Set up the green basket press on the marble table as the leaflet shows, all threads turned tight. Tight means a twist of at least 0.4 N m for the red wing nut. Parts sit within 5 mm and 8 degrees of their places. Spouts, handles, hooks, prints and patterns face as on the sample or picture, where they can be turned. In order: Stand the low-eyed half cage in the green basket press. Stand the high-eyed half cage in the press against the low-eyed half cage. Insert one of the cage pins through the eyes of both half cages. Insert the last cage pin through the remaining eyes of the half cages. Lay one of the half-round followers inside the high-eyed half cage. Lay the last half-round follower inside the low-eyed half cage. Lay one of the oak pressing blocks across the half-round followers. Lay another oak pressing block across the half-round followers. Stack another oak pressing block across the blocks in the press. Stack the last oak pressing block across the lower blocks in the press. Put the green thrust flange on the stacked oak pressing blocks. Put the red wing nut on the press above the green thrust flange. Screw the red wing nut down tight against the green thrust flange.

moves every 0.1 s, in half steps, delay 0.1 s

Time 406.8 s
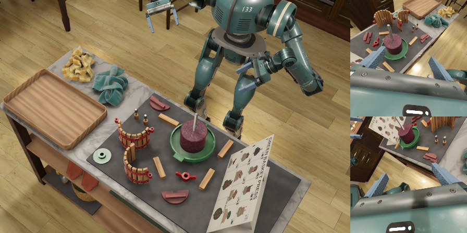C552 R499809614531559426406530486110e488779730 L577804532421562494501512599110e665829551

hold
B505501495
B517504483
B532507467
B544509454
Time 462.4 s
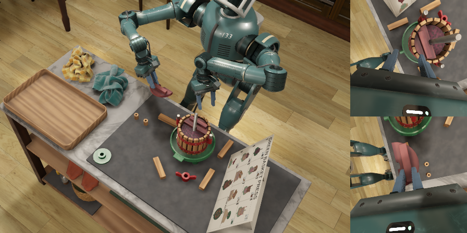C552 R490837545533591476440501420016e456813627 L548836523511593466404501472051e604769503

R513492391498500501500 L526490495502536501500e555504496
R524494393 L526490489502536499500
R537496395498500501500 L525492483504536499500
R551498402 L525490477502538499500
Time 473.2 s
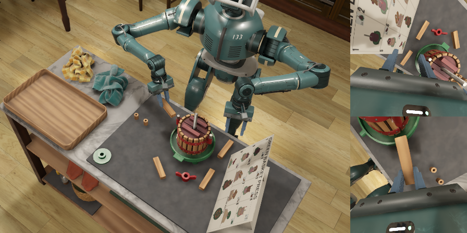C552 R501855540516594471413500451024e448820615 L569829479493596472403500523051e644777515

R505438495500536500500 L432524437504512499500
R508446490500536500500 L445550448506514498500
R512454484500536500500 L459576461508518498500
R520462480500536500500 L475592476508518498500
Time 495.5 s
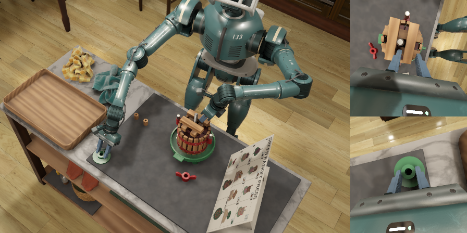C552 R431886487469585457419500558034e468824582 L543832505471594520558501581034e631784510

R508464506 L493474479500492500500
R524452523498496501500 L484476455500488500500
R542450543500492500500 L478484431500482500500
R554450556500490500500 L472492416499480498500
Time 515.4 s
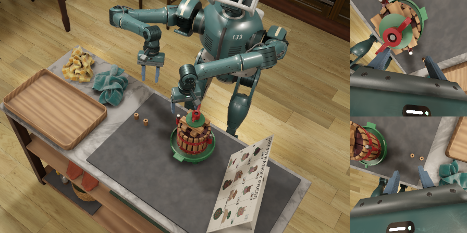C552 R484826548496594466401500511047e444800624 L524827509499600501404499472088e594763527

L546502447499466498500
L525502446501468498500
L509500464502480499500
L503500487500494500500
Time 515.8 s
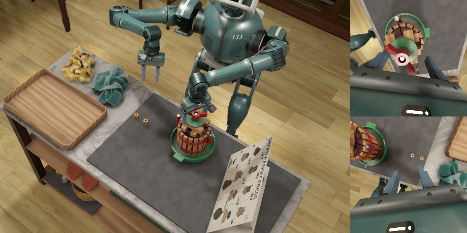C552 R484826548496594466401500511047e444800624 L532827499499600502414500448088e602763524

hold
hold
hold
hold
L504504515
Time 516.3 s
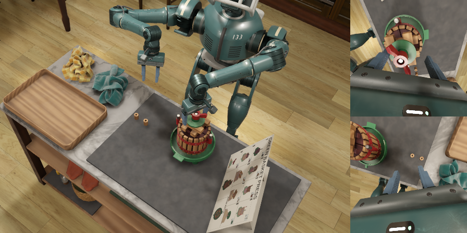C552 R484826548496594466401500511047e444800624 L532827498499600501414500448088e602763524

L509506527500500500472
L508504525
L506502515
L502502508
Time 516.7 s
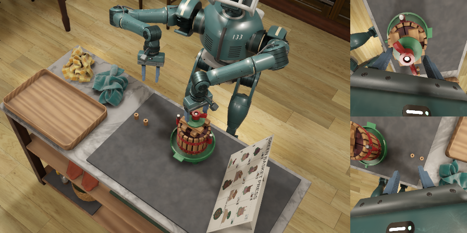C552 R484826548496594466401500511047e444800624 L534828503499600501414500448068e604761524

hold
hold
L500500500500500500460
L500500500500500500460
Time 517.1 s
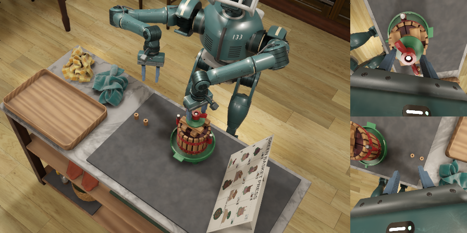C552 R484826548496594466401500511047e444800624 L534829504499600501414500448055e605760524

L500500500500500500460
L500500500500500500460
L500500500500500500462
hold
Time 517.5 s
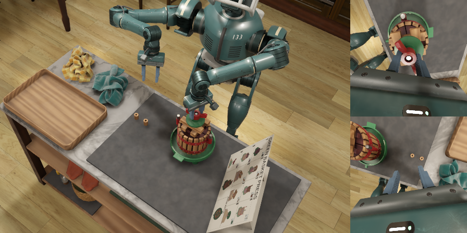C552 R484826548496594466401500511047e444800624 L534829504499600501414500448033e605760524

hold
hold
L500500500500518500500
L500500500500534500500
L500500500500540500500
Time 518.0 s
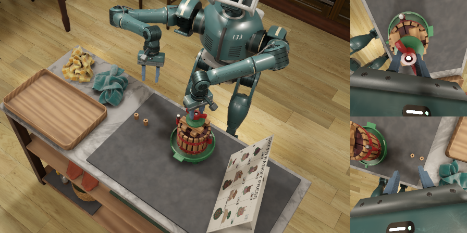C552 R484826548496594466401500511047e444800624 L534829504499600501408500460033e605761524

L500500500500542500500
L500500500500542500500
L500500500500540500500
L500500500500488500500
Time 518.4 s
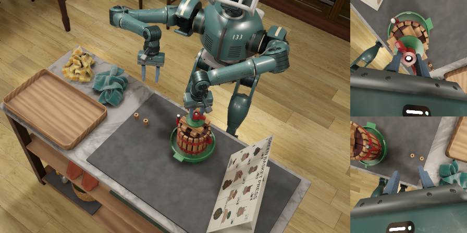C552 R484826548496594466401500511047e444800624 L534829504499600501401500488033e606763522

hold
hold
hold
hold
L500500500500518500500
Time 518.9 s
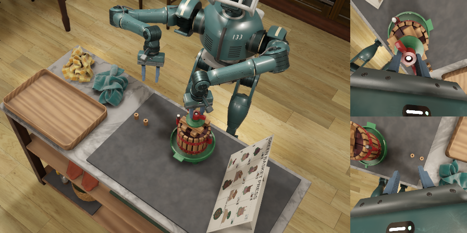C552 R484826548496594466401500511047e444800624 L534829504499600501403500477033e605763522

L500500500500534500500
L500500500500528500500
hold
hold
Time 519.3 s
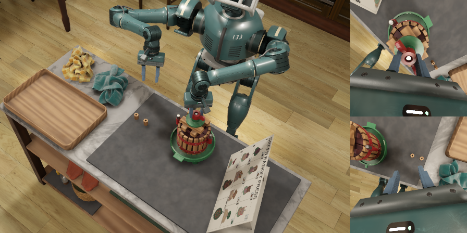C552 R484826548496594466401500511047e444800624 L534829504499600501400499491033e606764522

L500500500500506500525
hold
hold
hold
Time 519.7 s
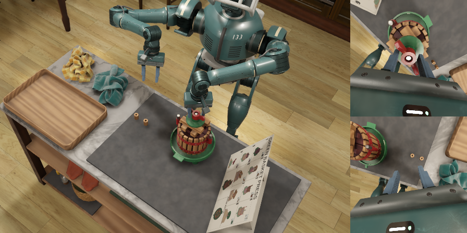C552 R484826548496594466401500511047e444800624 L534829504499600501400500493051e606764522

hold
hold
L500498500
L500482500
L499464498
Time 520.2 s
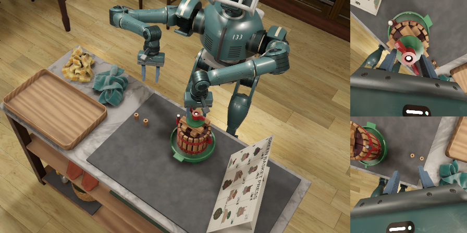C552 R484826548496594466401500511047e444800624 L534827504499600501400499493058e606763522

L501450498
L509446496498504501500
L534460489492514500500
L564482483487522499500
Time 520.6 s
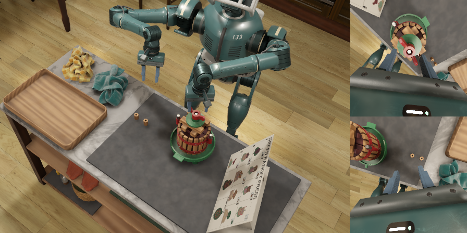C552 R484826548496594466401500511047e444800624 L536817503499600500400499496058e607761523

L581494479484526500500
L587498477482528501500e592484505
L588498479482528501500
L584498480484528502500
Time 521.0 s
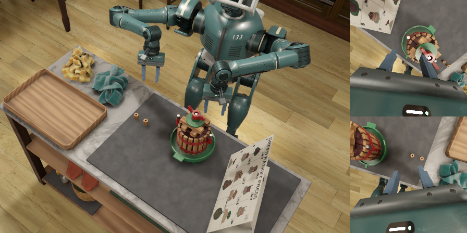C552 R484826548496594466401500511047e444800624 L556816498497599485402499519058e630757524

L574498481486524502500
L562498484488520501500
L545498490492514502500
L530500494494510502500
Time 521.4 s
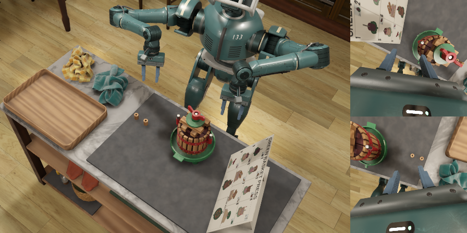C552 R484826548496594466401500511047e444800624 L569816495492597477406500534058e644759525

L514500496
hold
hold
hold
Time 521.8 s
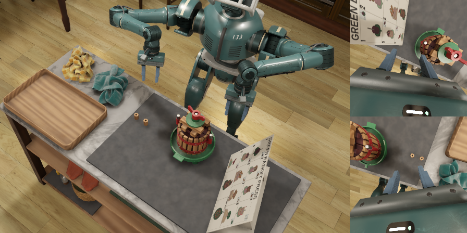C552 R484826548496594466401500511047e444800624 L572816495491597476407500537058e649760526

hold
hold
hold
hold
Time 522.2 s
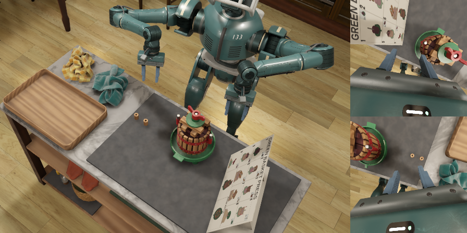C552 R484826548496594466401500511047e444800624 L572816495491597476407500536058e649760526

hold
hold
hold
hold
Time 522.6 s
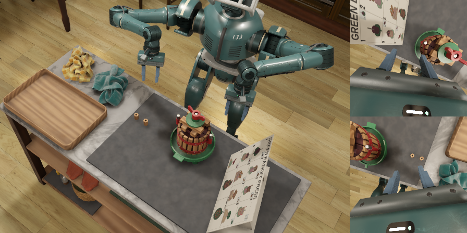C552 R484826548496594466401500511047e444800624 L572816495491597476407500536058e649760526

done
